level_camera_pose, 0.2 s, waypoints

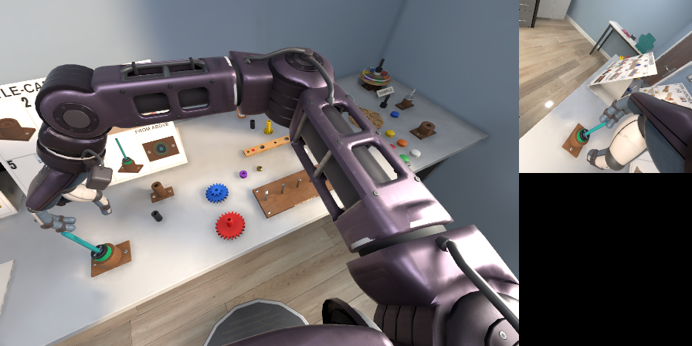R -282 314 155, 0 100 0, -90 0 -43, 40, tips 12 13 104, 20 65 105, 5 65 105, -8 33 56, -18 33 50. Base. Head -16 52. Camera 522, 0 79 62, 100 0 0
R430578289500600500410500457040t500500500i500500500m500500500r500500500l500500500 B500500500 E500500

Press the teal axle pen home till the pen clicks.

done
